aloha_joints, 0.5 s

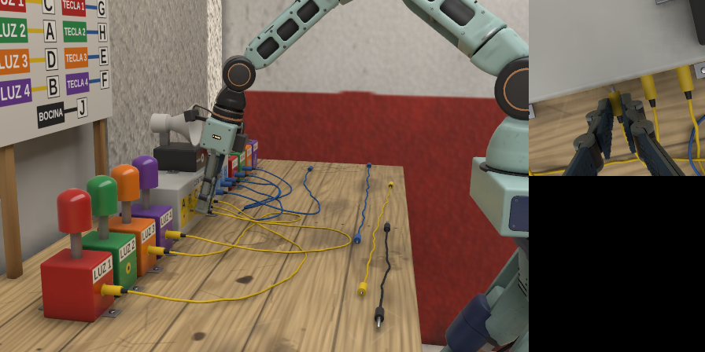R joints 26 47 25 92 -29 33 15, 638 -80 865, 26 0 -97, -4 -100 -1, 12. Torso joints 350. Base. Camera 348 1149 1205, 13 -97 -22, -99 -14 1
[0.457, 0.813, 0.442, 1.603, -0.511, 0.572, 0.267, 0.09, 0.350, 0.000, 0.000, 0.000]

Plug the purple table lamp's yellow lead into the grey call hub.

[0.442, 0.856, 0.446, 1.515, -0.503, 0.621, 0.247, 0.00, 0.350, 0.000, 0.000, 0.000]
